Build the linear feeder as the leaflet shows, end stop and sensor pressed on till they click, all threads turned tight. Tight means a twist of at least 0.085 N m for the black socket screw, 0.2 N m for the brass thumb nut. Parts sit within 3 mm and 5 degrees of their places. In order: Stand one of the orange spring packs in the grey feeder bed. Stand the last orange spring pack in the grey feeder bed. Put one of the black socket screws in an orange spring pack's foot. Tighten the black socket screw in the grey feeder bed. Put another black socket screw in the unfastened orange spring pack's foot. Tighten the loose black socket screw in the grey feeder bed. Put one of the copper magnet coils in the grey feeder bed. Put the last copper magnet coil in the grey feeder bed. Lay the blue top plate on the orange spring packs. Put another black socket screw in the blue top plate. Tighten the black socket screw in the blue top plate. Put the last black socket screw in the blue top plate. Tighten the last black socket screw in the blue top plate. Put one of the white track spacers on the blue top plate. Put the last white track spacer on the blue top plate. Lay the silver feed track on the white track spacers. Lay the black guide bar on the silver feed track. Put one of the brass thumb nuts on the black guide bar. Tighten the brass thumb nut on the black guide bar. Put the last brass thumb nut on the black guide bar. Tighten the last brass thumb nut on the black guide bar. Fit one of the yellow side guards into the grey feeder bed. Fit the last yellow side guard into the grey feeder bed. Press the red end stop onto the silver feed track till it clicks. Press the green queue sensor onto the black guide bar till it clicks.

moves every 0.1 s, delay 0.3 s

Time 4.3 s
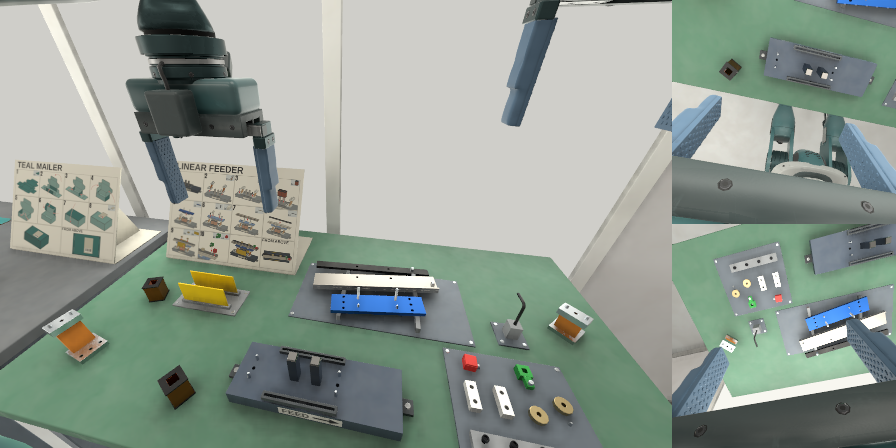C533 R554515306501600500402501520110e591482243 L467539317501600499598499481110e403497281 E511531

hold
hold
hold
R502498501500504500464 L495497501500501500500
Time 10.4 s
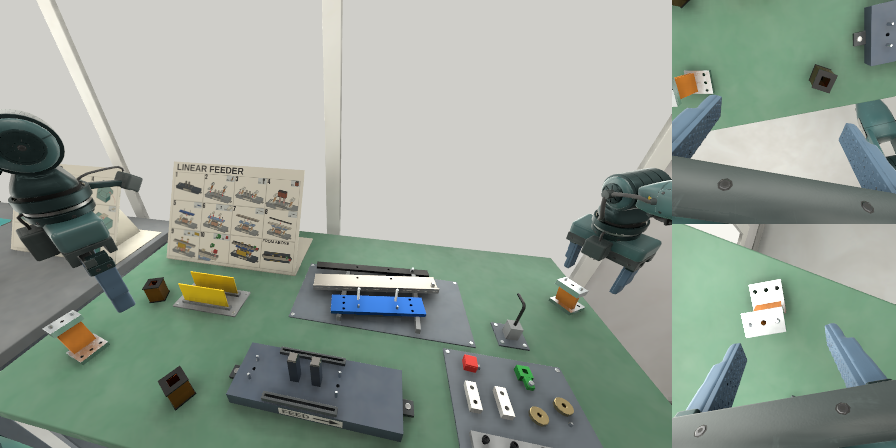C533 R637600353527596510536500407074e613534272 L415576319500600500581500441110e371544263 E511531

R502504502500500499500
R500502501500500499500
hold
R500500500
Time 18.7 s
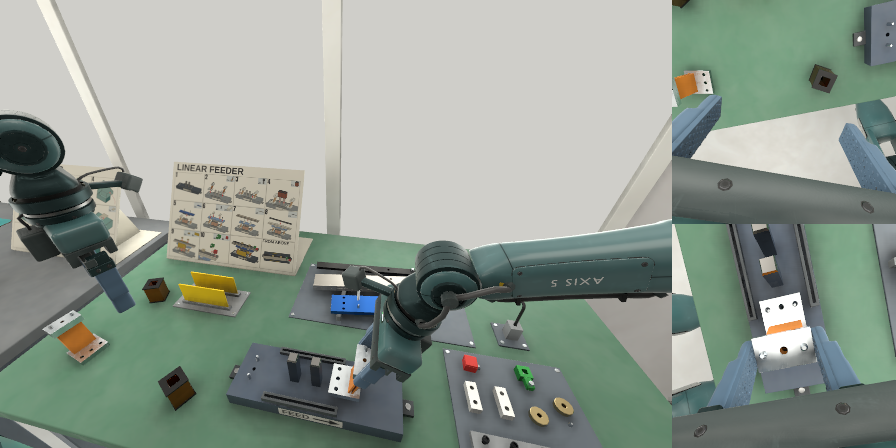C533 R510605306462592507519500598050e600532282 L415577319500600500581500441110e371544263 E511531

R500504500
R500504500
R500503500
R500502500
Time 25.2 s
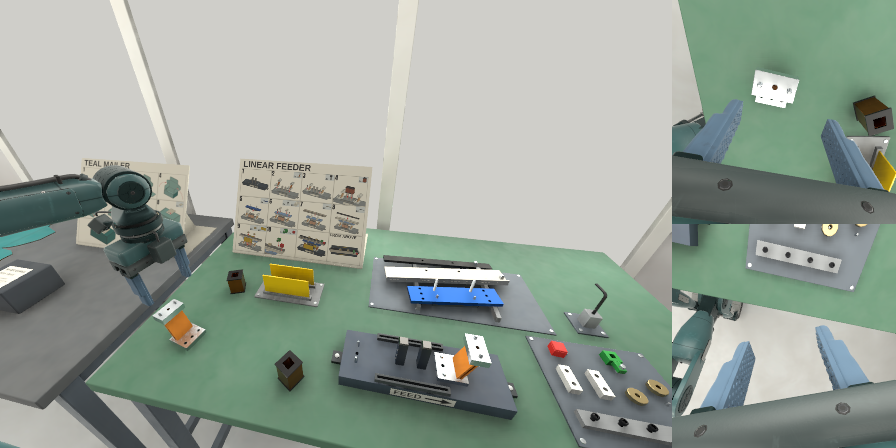C533 R616577279500600500597500524058e636545209 L416600342500600499539501592074e379538278 E511531

hold
hold
hold
hold
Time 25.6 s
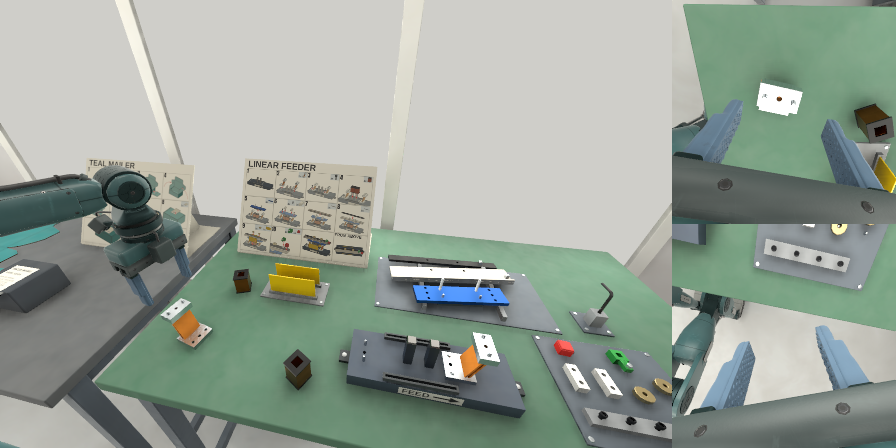C533 R616577279500600500597500524058e635545209 L416600342500600499539501592074e378538278 E511531

hold
hold
L501506501
L501511501
L500512501501501500500
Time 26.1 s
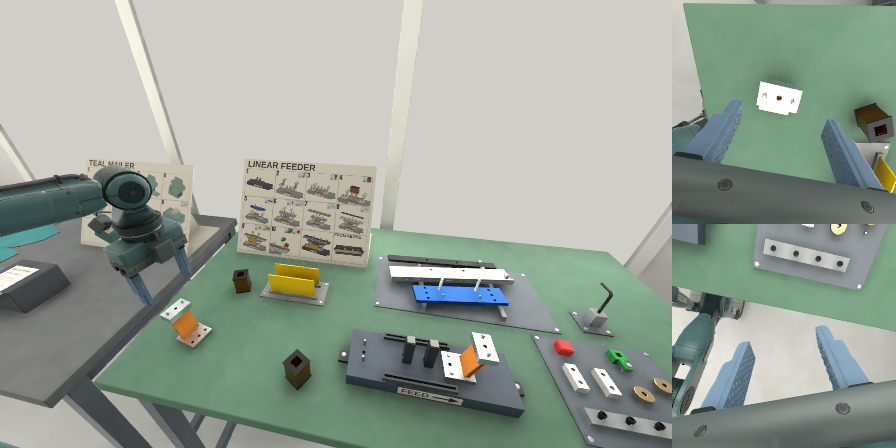C533 R616577279499600500597500524058e635545209 L416600342500600499539501592074e378538278 E511531

L500509501
L501505500
hold
hold
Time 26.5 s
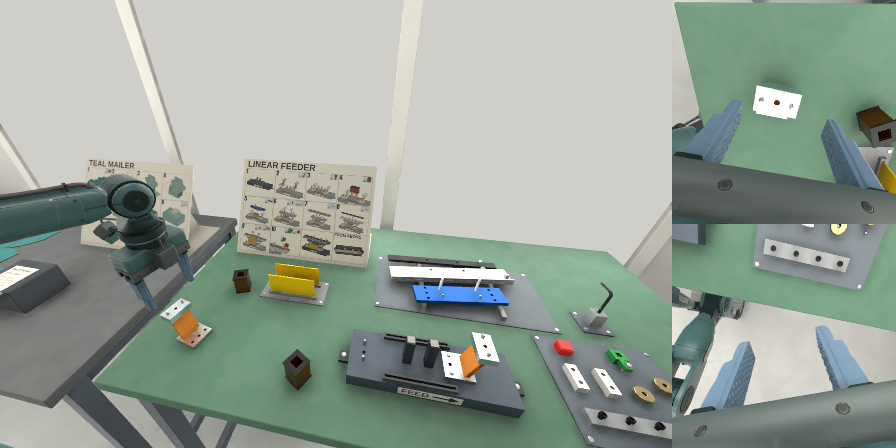C533 R616577279499600500597500524058e635545209 L416604343500600500540500592074e378538279 E511531

hold
L499506497
L499513494
L499520495
L499524498
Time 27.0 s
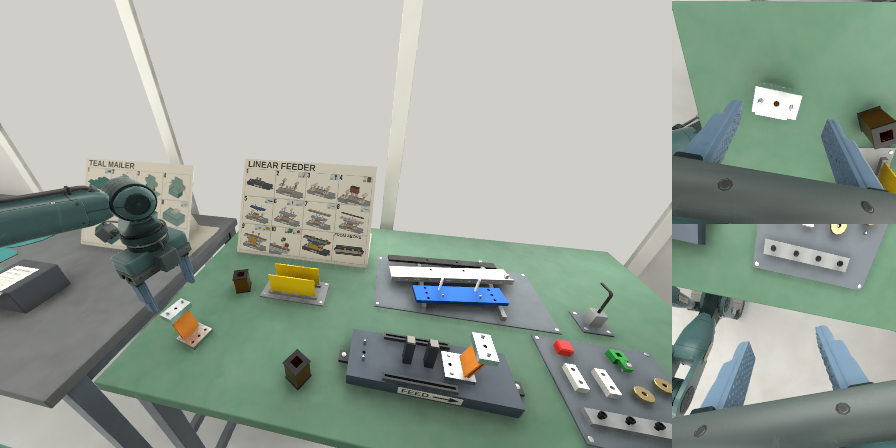C533 R616577279499600500597500524058e635545209 L416605343500600500540500592074e378539279 E511531

L500521499
L500513500
L500506500
hold
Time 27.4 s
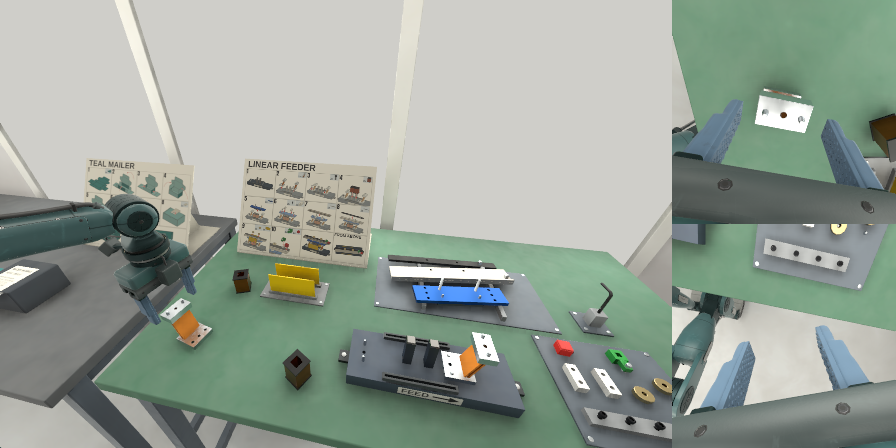C533 R616577279499600500597500524058e635545209 L416613341500600500540500592074e378541278 E511531

hold
L500499500500499500465
hold
hold
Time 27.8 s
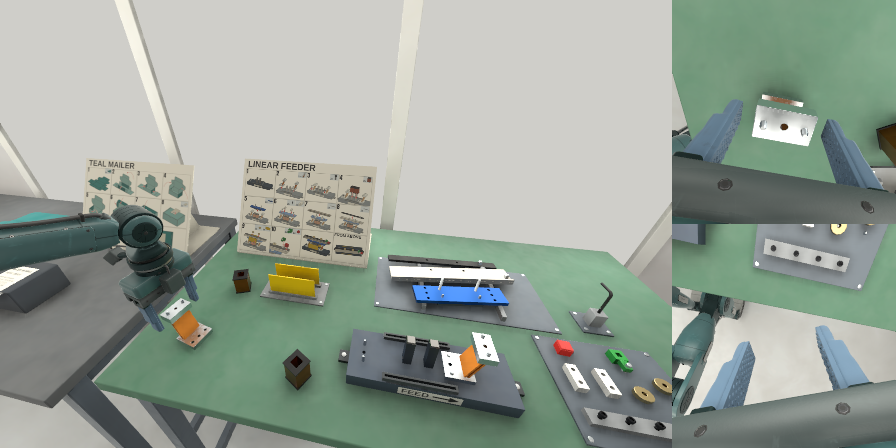C533 R616577279499600500597500524058e635545209 L416616341500600500540500592074e378542279 E511531

hold
hold
hold
hold
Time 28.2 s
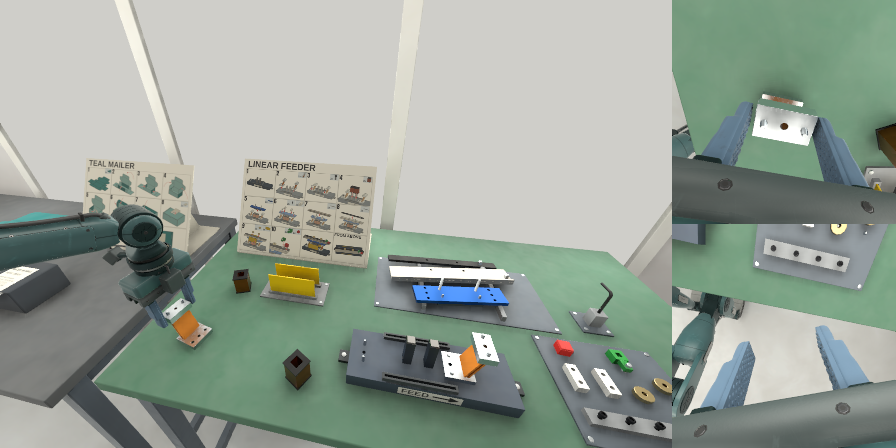C533 R616577279499600500597500524058e635545209 L416616341500600500539500592053e378542279 E511531

hold
L500494500500501500500
L502487500500502500500
L511481499500508500500
L521478496500515500500
L530478495500522500500
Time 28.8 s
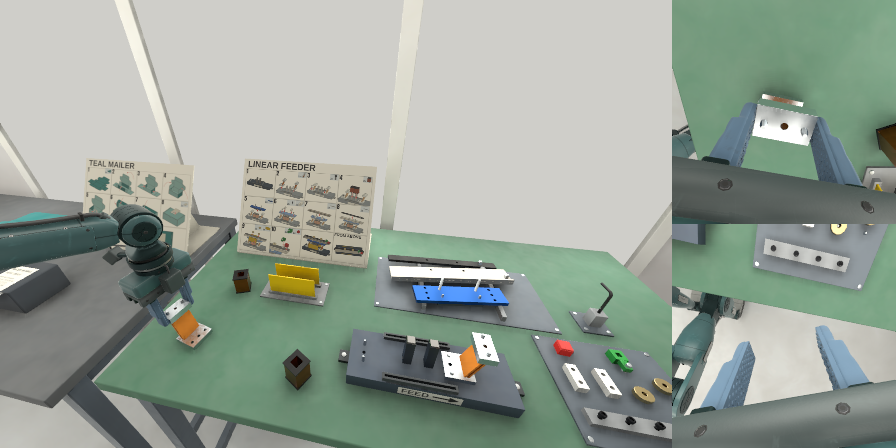C533 R616577279500600500597500524058e635545209 L416616340499600500540500592050e378541279 E511531

L535482494500527500500
L537486494500529500500
L537489494499529500500
L538491494499529500500
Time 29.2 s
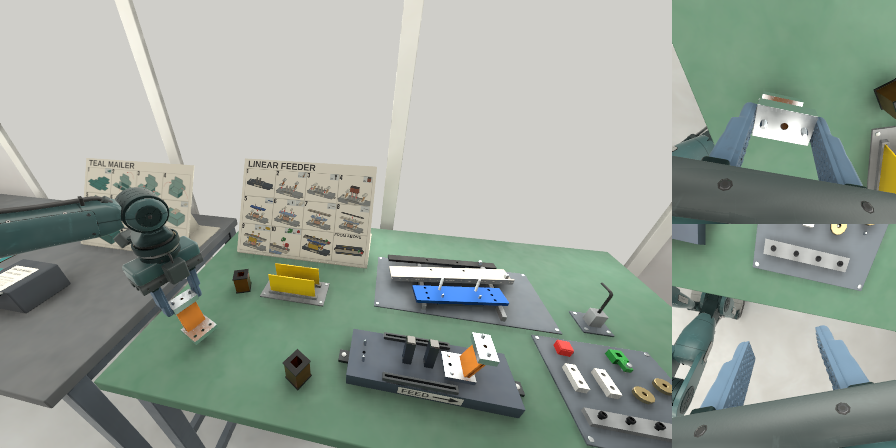C533 R616577279500600500597500524058e635545209 L424607339500600500558500581050e379539281 E511531

L538492493500529500500
L538492493500529499500
L538493494500529499500e520490519
L539494493500529500500e523488520
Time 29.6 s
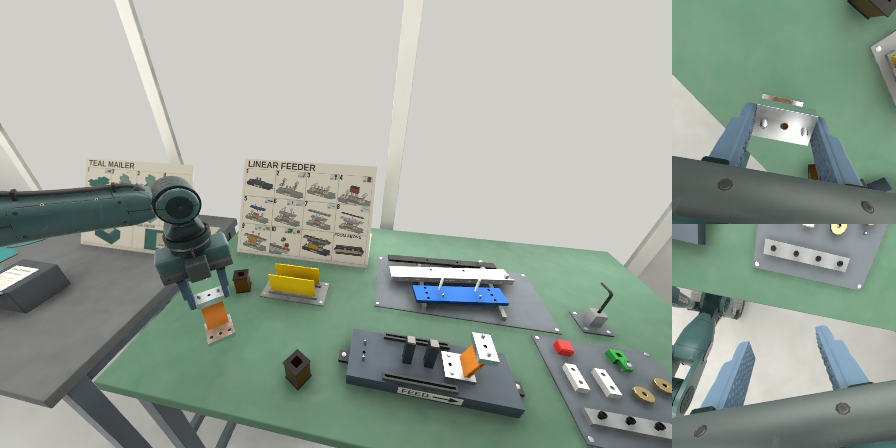C533 R616577279500600500597500524058e635545209 L440602337499600500588501548050e385536288 E511531

L539494493500529500500
L538495494500529500500
L537496494500529500500
L538496493499529500500
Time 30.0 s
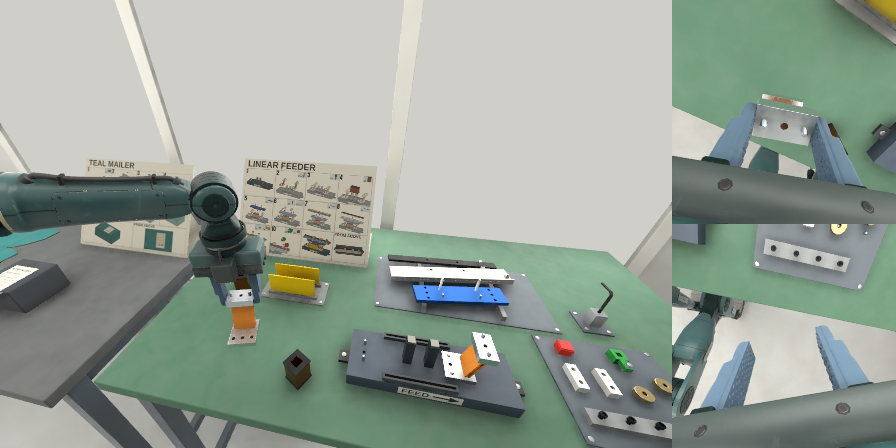C533 R616577279500600500597500524058e635545209 L458599334500600500600500504050e394531297 E511531

L538496493500529500500
L538497493500529500500e531495516
L538498494500529500500e531494514
L538498494500529500500
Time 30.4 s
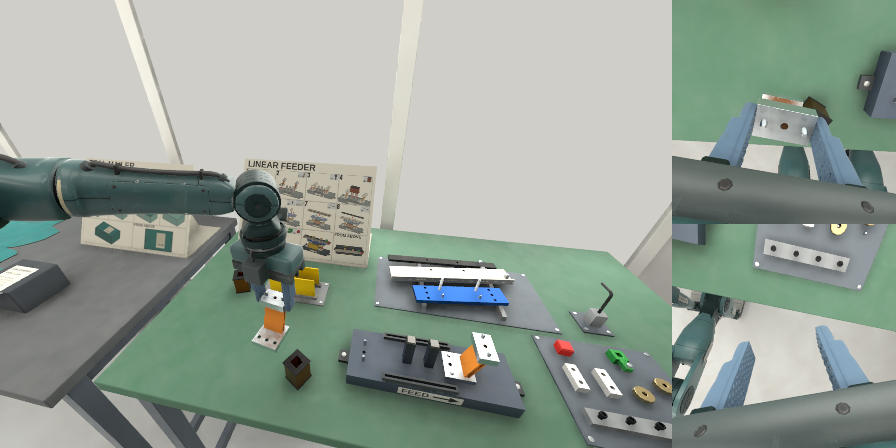C533 R616577279500600500597500524058e635545209 L474598331500600500592500460050e405529306 E511531

L538499493500529500500
L538500493500529500500
L538500494500529500500
L538501494500529500500e535502507
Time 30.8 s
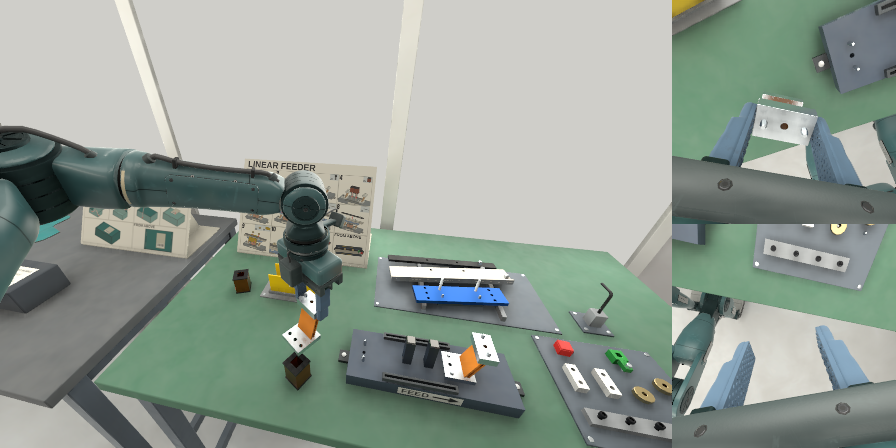C533 R616577279500600500597500524058e635545209 L491597328500600500565500424050e420528312 E511531

L537502493500529500500e535502505
L534504494500527500500e533505504
L531505495500524500500e529508503
L525507496500519500500e524506501
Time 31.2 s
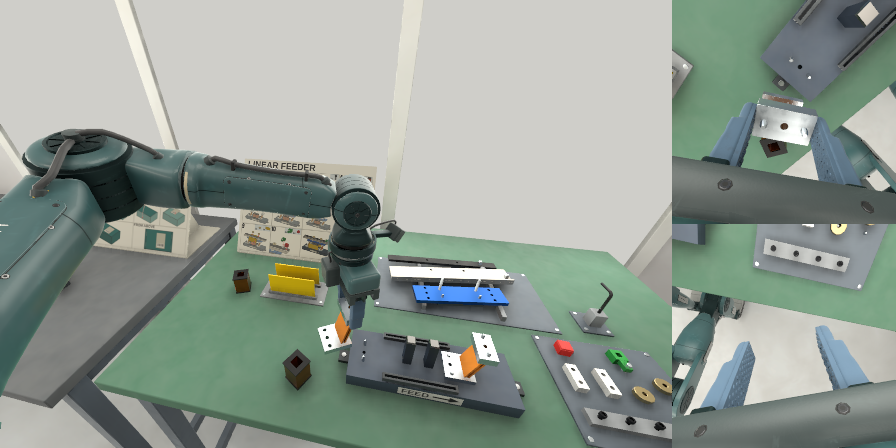C533 R616577279500600500597500524058e635545209 L508598326500600500526500403050e436529317 E511531

L518508496500514500500
L511507498500509500500
L505506499500505500500
L502504499
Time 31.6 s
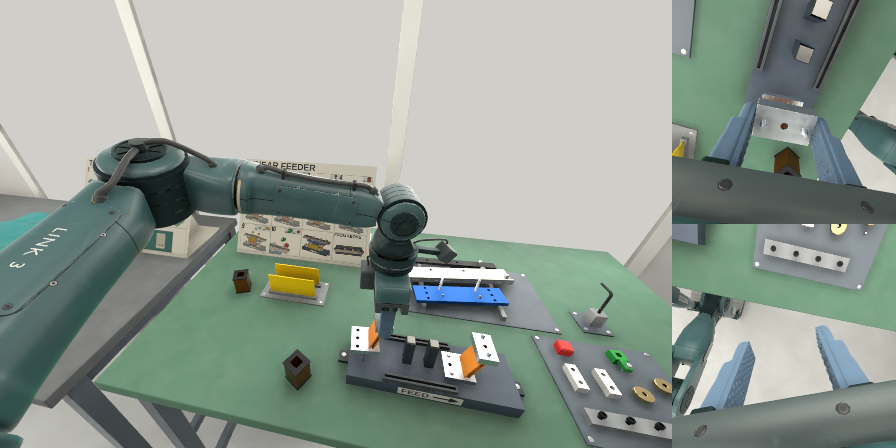C533 R616577279500600500597500524058e635545209 L522600323500600500489500401050e449532318 E511531

hold
hold
hold
L499499500
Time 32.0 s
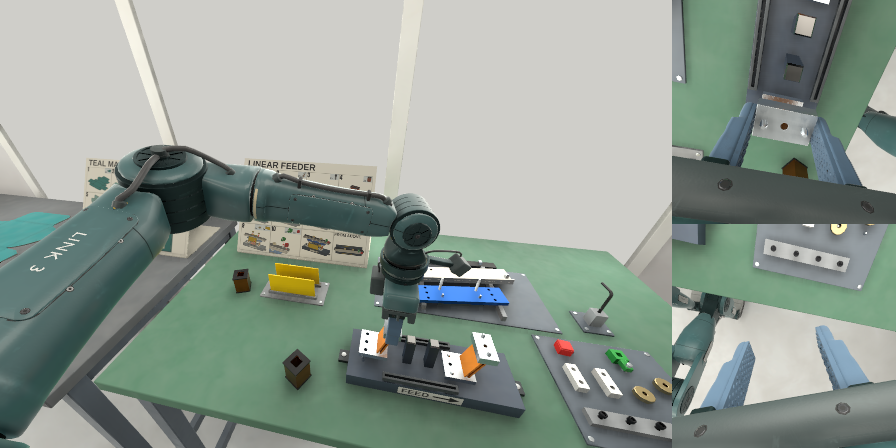C533 R616577279499600500597500524058e635545209 L525603323500600500480500402050e452534318 E511531

L498500500500499500500
L497501500500498500500
L497502500
L498502500500499500500
L500503499
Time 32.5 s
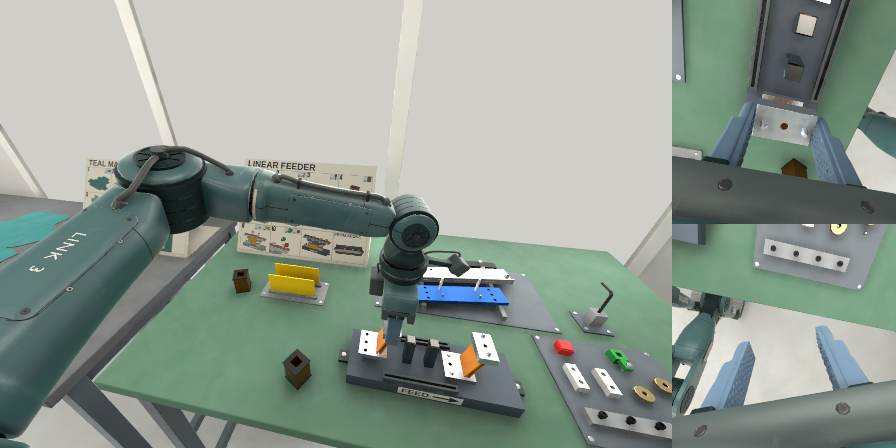C533 R616577279499600500597500524058e635545209 L525604323500600500481500402050e452534318 E511531

L500504499
L500504500
L500504500
L500504500500500500500
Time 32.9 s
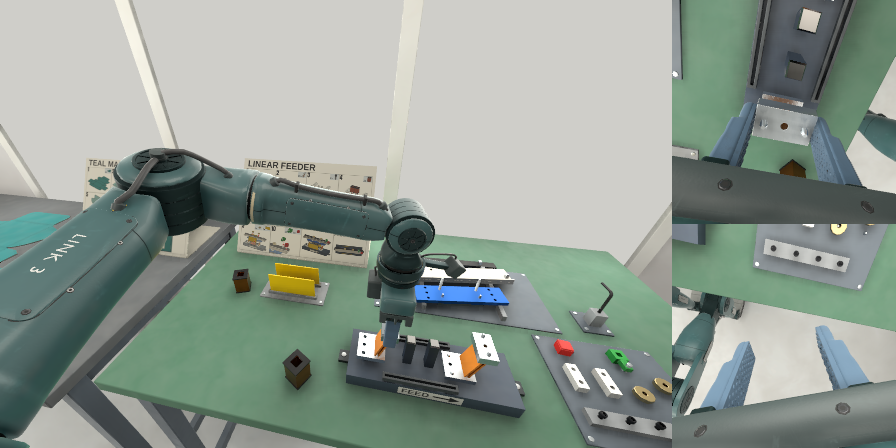C533 R616577279499600500597500524058e635545209 L524605323500600500482500402050e451535318 E511531

L500504500
L500503500
L500502500
L500502500
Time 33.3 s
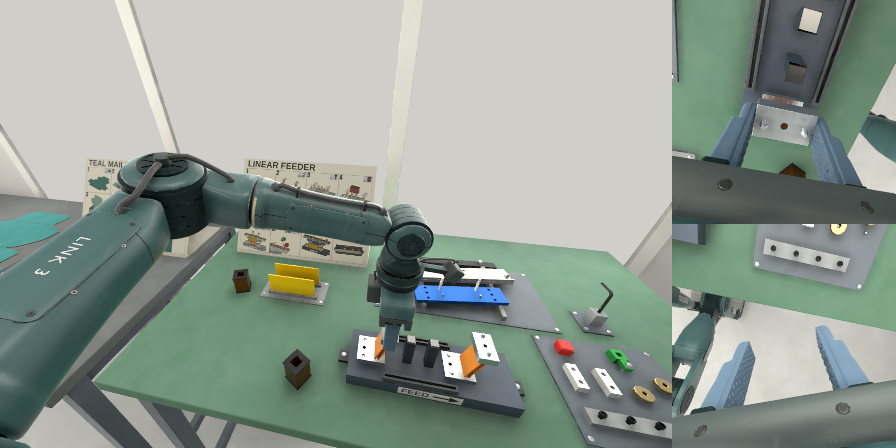C533 R616577279499600500597500524058e635545209 L524607322500600500482500402050e451536318 E511531

hold
hold
L500499500
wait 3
R501501503500502500465 L500500500500500500510
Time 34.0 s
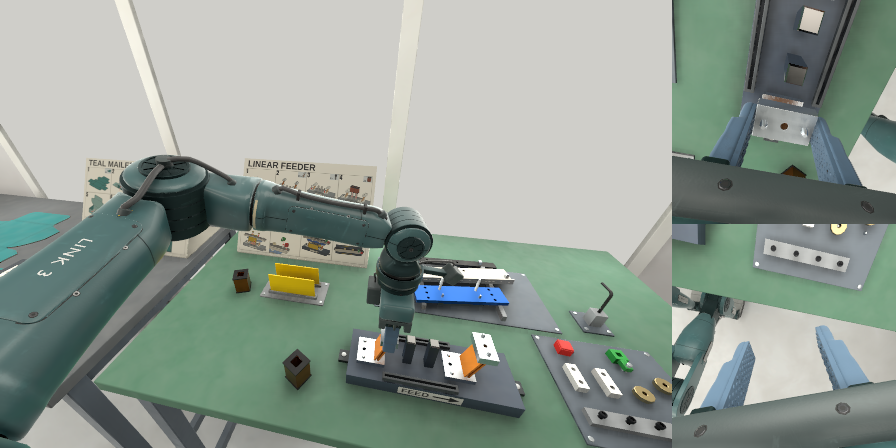C533 R616577279499600500597500524058e635545209 L524608322500600500482500402050e451537318 E511531

R502505507500505500500 L500499500500500500508
R502514512500510500500 L500495500
R503524516500514500500 L500489500
R504534519500515499500 L498479500
R504542520500516499500 L493470500500498500500
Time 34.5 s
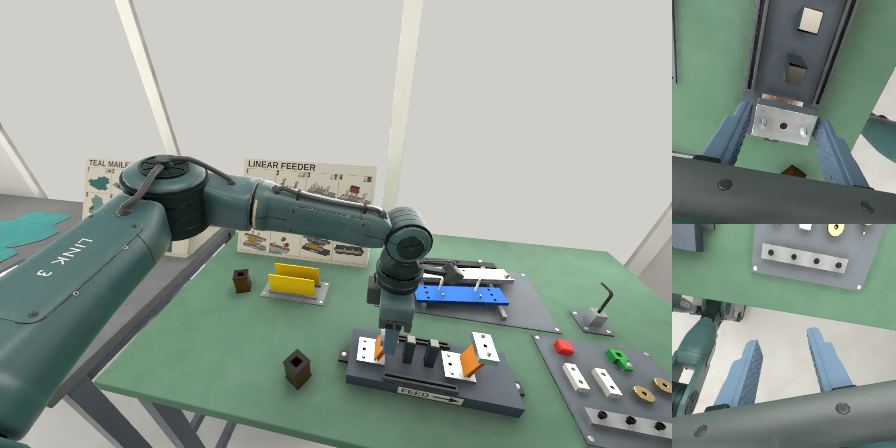C533 R616579281499600500598501518038e635545210 L524608323500600500482500402058e451537319 E511531

R504546518500515500500 L479467499500494500500
R503548516500513500500 L464469499500489500500e463480495
R502546512500510499500 L454473499500487500500e454482492
R502543508501507499500 L450478498499486500500e450487489
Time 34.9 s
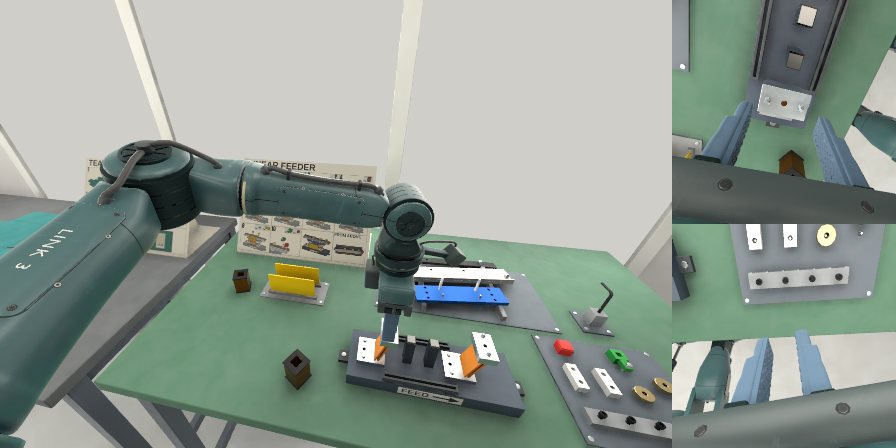C533 R618595289500600500600500495023e635543215 L522597323500600500485500401058e449533318 E511531

R501535505501504500500 L448482498499485500500e450492486
R501527503500502500500 L447484499500484501500e449494482
R500518501500501500500 L447486499500484501500e451497479
R500511500 L446487498500484501500e451501476
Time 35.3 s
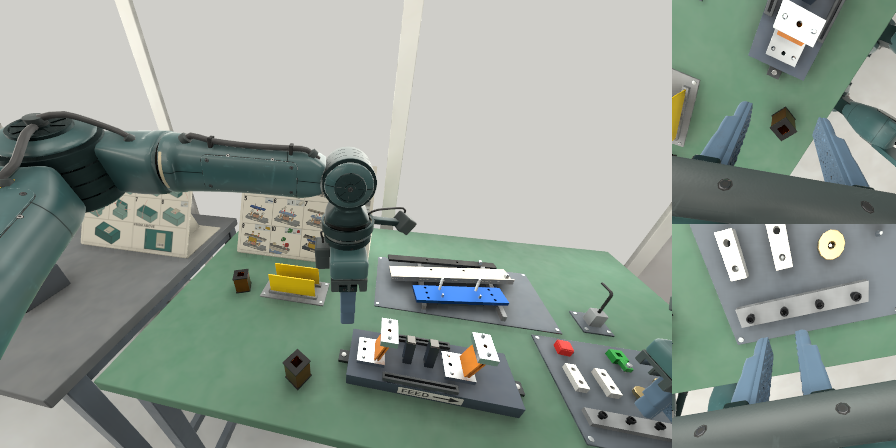C533 R619615294500600500598500482023e636544221 L502586322501600500505500400058e430526315 E511531

R500505500 L446488500500484500500e453504473
L445490502499484500500e456506470
L445491504499484501500
L446492505500484501500
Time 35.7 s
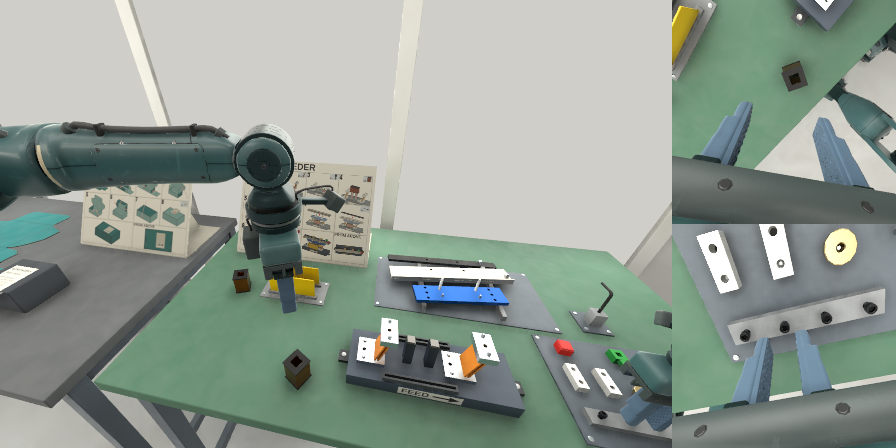C533 R619622294499600500598500480023e635545224 L478580321501600501529500404058e408524305 E511531

L446493504500485501500
L445494502500485501500
L445495499500485501500
L446496496500485501500
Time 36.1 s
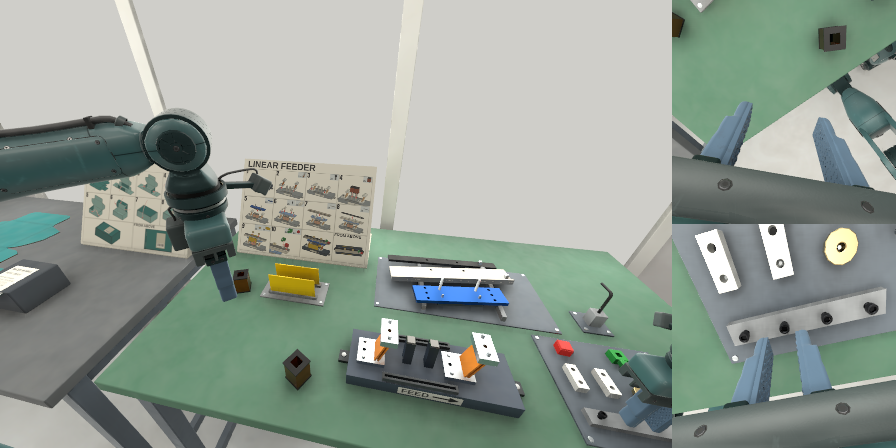C533 R619622294500600500598500480023e635545224 L454576322501600500551500414058e389529291 E511531

L450498494500485500500
L454500493500486500500
L463502494500489501500
L472504496500492501500
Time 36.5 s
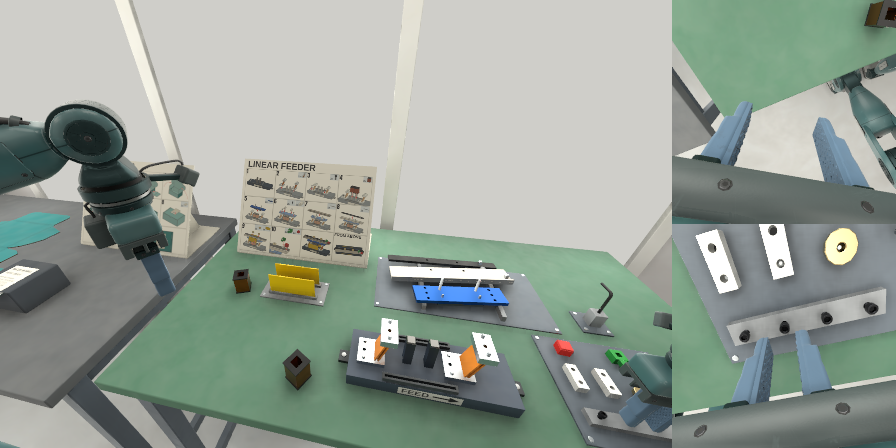C533 R619622294499600500598500480023e635545224 L430574321501600500569500428058e377537276 E511531

L483505497499495501500
L491506498500497500500
L496504500500499500500
hold
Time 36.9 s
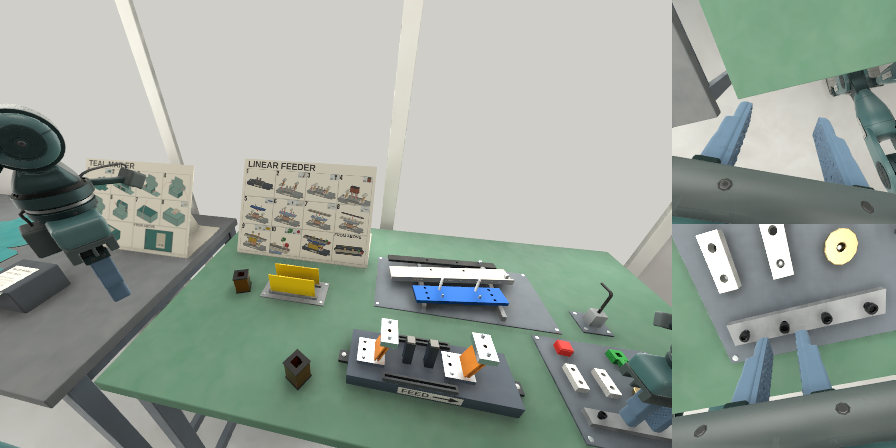C533 R619622294500600500598500480023e635545224 L416575319500600500580500440058e371544264 E511531

hold
hold
R502503503
R504506506500499500500
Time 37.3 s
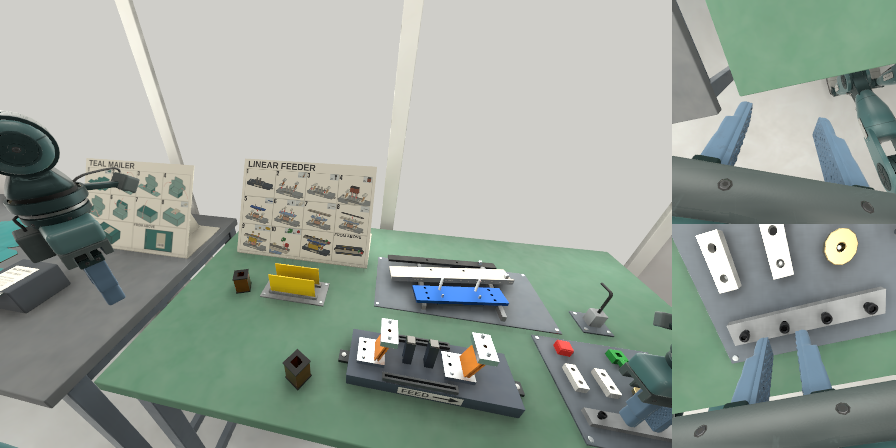C533 R619622294500600500598500480023e635545224 L414577319500600500581500441058e371545262 E511531

R503508505
R501508502
R500505500
R500502500
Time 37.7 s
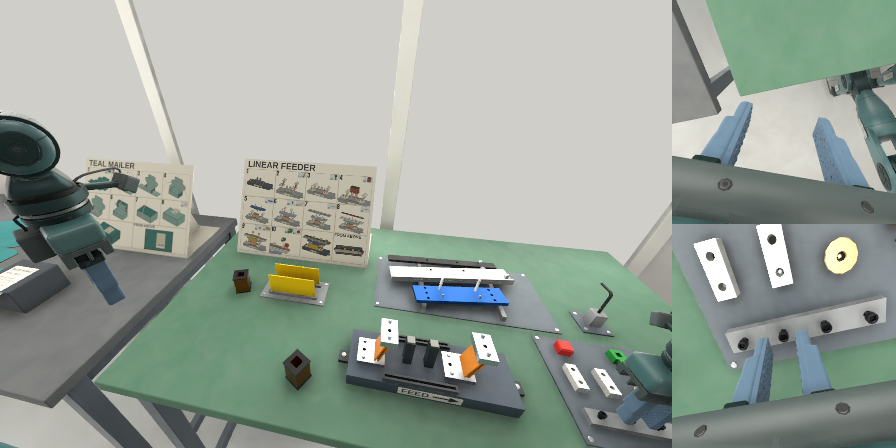C533 R620624296500600500598500481023e635544226 L414577319500600500581500441058e371545262 E511531

hold
hold
R500500500500500499477
hold
hold
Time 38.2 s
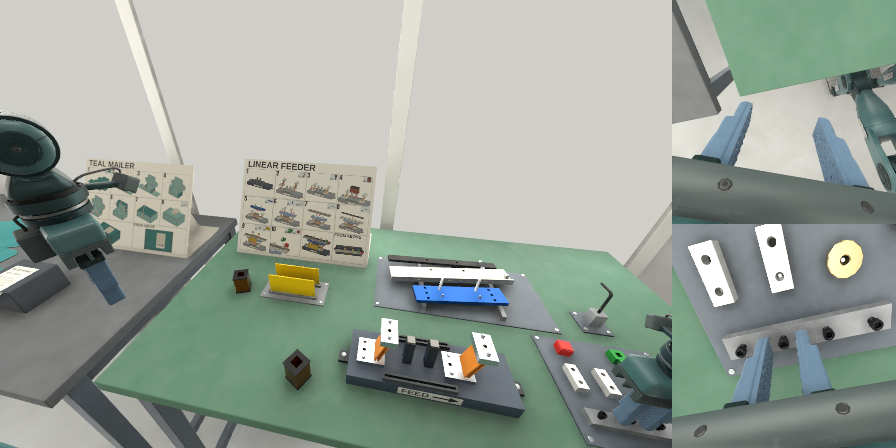C533 R620626296499600500598500481023e635545227 L414577319500600500581500441058e371545262 E511531

hold
hold
hold
R500493500
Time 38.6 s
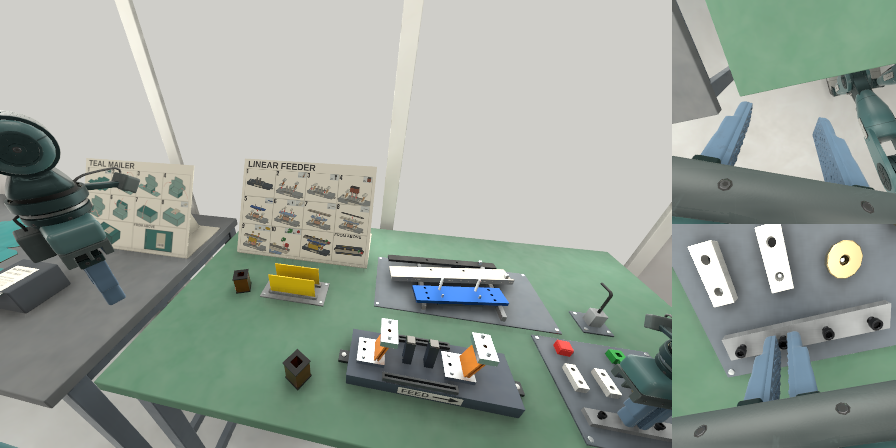C533 R620626296500600500598500481009e635545227 L414577319500600500581500441058e371545262 E511531

R500487500
R498482501500498501500
R495478501500496501500
R487476504500489500500
R477476506500481500500
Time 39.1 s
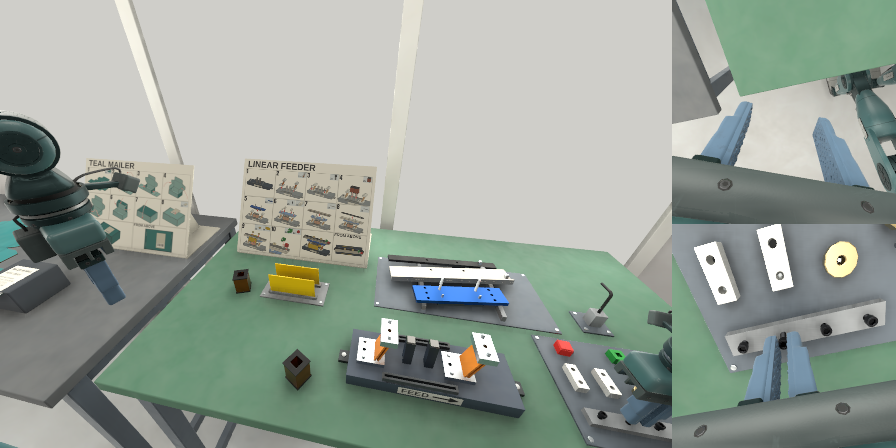C533 R620623296500600500598500481008e635544226 L414577319500600500581500441058e371545262 E511531

R470477508500475500500 L500500500
R468479509500472500500
R466479510500471500500
R465481510500471501500
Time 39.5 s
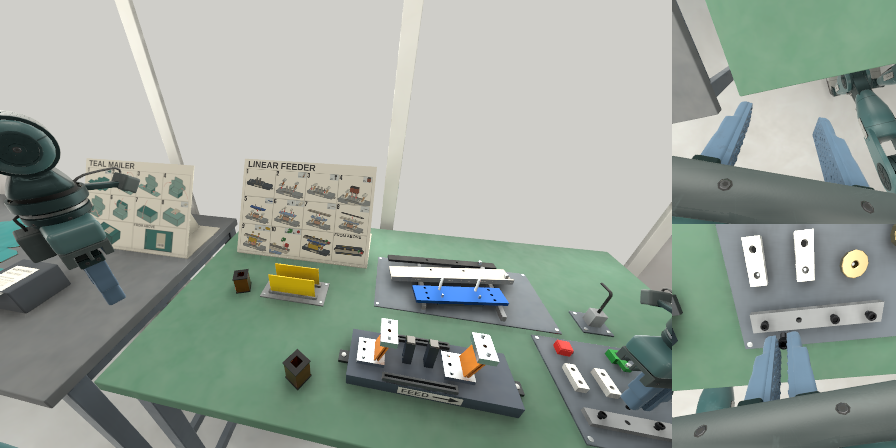C533 R614613298500600500600500498008e635543227 L414577319500600500581500441058e371545262 E511531

R465483510500470501500
R465484509500470500500
R465484509500470500500e490486525
R465485510500470501500
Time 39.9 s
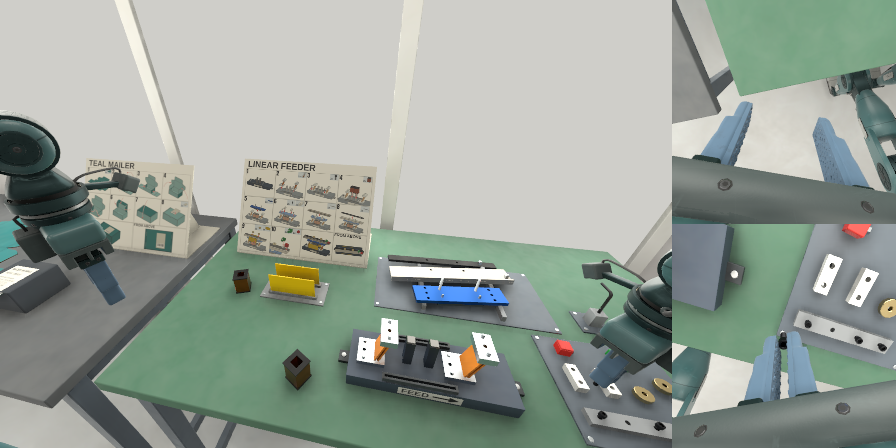C533 R599604302500600500591500541008e634539235 L414577319500600500581500441058e371545262 E511531

R465486510500470501500
R464487510500470501500
R464489510500470500500
R464490510500470500500
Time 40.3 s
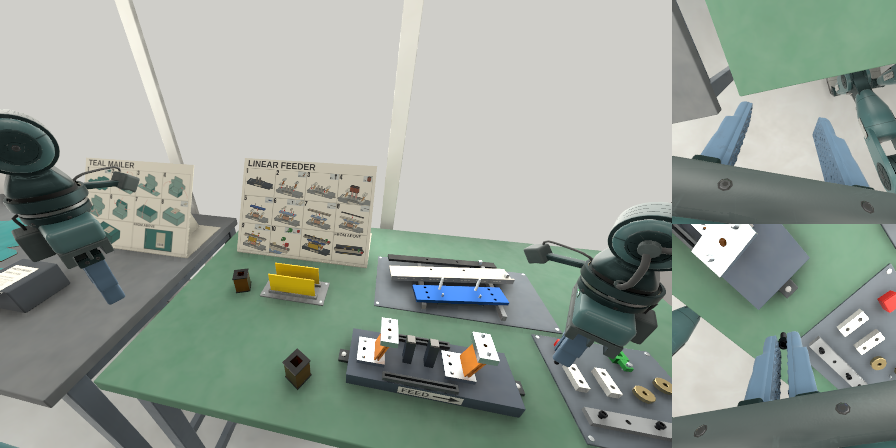C533 R584596306500600500563500578008e629533246 L414576319500600500581500441058e371545262 E511531

R465490510500470500500e481489526
R464491509500469501500
R464492509500469501500
R464494510500470501500
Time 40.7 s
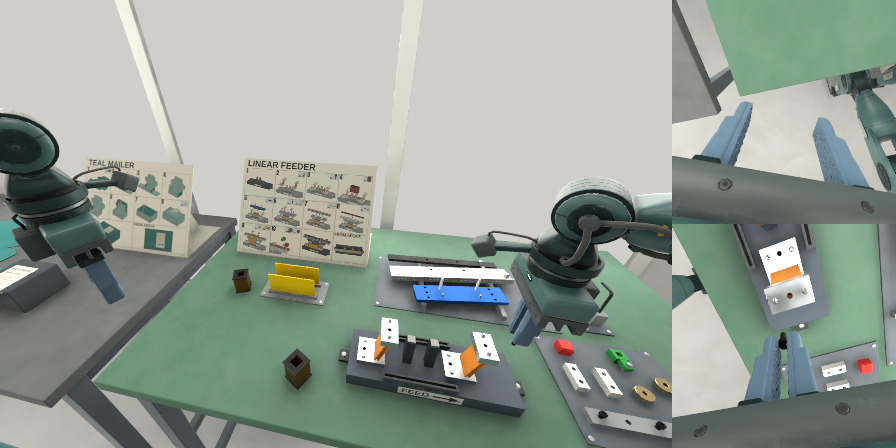C533 R568591310500600500521500598008e622529259 L414576319500600500581500441058e371545262 E511531

R464495510501470500500
R464497510501469500500
R464500510500469500500
R464502510500469501500e471500522
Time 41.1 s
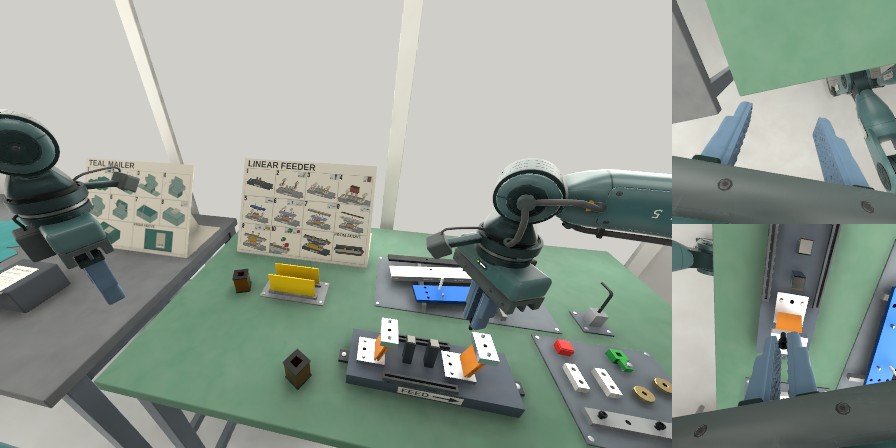C533 R551588314500600499474501597008e613527270 L414576319500600500581500441058e371545262 E511531

R464505510500469501500
R465508510500469500500
R465515510500470500500
R467522509501472501500
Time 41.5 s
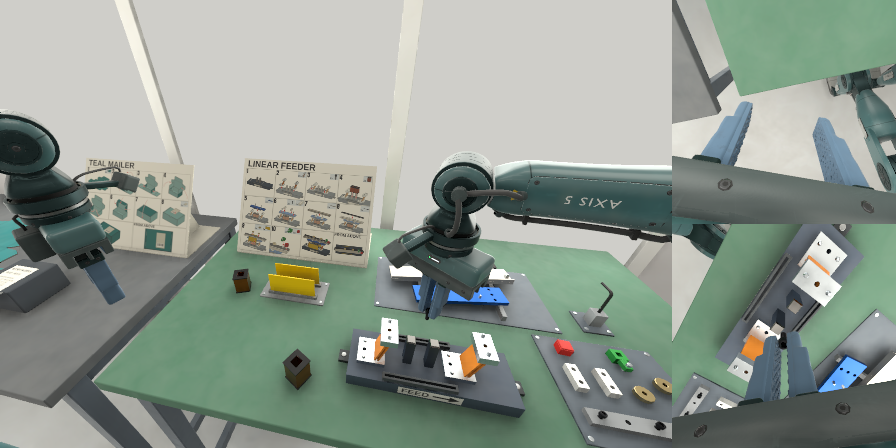C533 R535587318500600500433500574008e600527281 L414576318500600500581500441058e371545262 E511531

R473530507501477501500
R480535506500482500500
R488534504500489500500
R494529502501495500500
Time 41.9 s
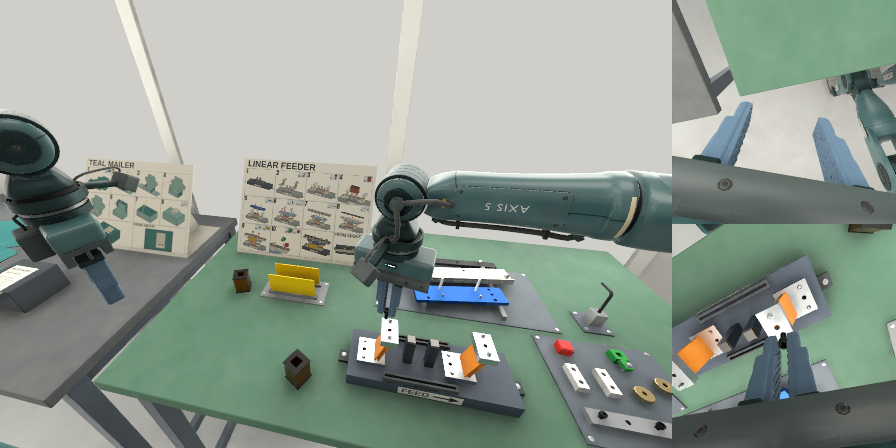C533 R520594323500600500407500537008e587531289 L414576319500600500581500441058e371545262 E511531

R498521500
R500513500
R501506500
hold
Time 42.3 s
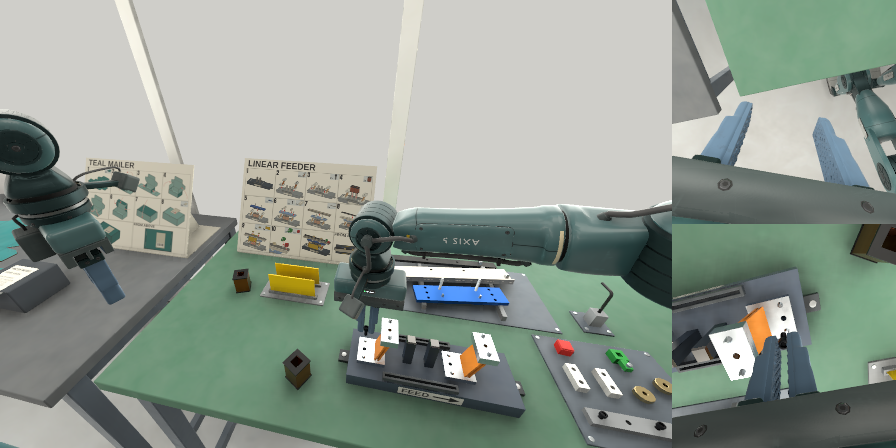C533 R514608324500600500402500518008e581540293 L414576319500600500580500441058e371545262 E511531

hold
hold
R500505499
R500509499499500500500
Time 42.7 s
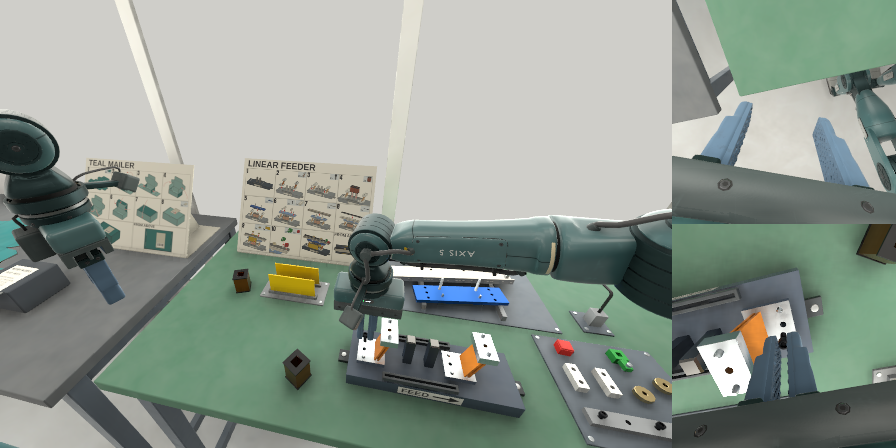C533 R514612324500600500402500518008e581542293 L414576319500600500581500441058e371545262 E511531

R499510499
R499508499
R500505499
hold
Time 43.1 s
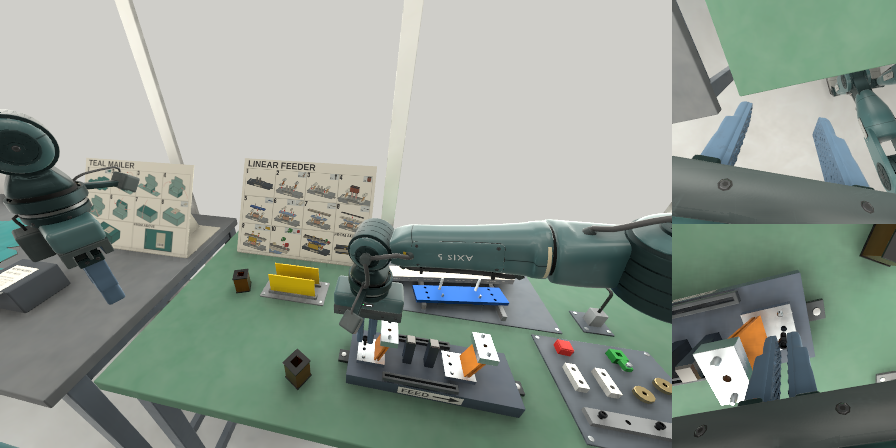C533 R514614324500600499402500518008e581543293 L414576319500600500581500441058e371545262 E511531

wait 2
R500500500
R500502501
R500503501
R500504500
